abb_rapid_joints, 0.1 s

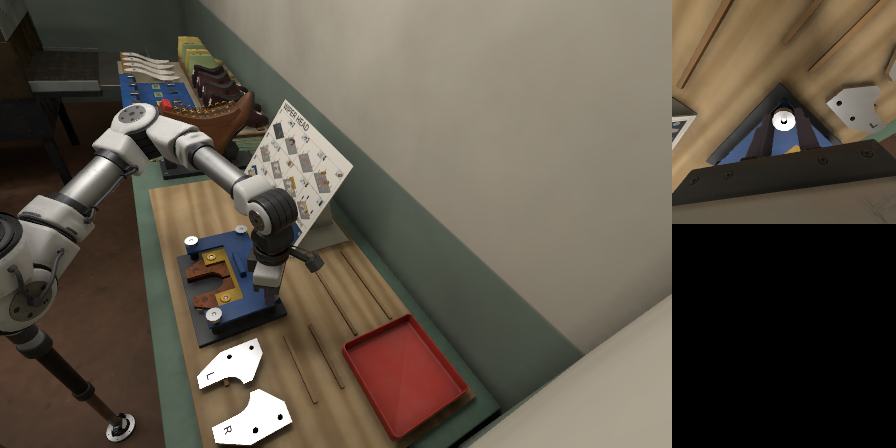R joints -56 109 82 119 70 87 -37, 647 -50 90, 1 0 -100, -45 -89 0, 29. Torso joints 572. Base. Camera 533 -443 649, 39 65 -65, 91 -40 15
MoveAbsJ [-55.9,109.1,81.7,119.2,69.8,87.4,-37.4], vmax, fine, tool0;
g_MoveTo 28.7;
Set_torso [571.9];
Set_base [0.0,0.0,0.0];

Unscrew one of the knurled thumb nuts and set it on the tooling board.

MoveAbsJ [-55.8,109.1,81.4,119.0,69.2,87.8,-69.3], vmax, fine, tool0;
g_MoveTo 0.0;
Set_torso [570.9];
Set_base [-0.2,0.0,0.0];
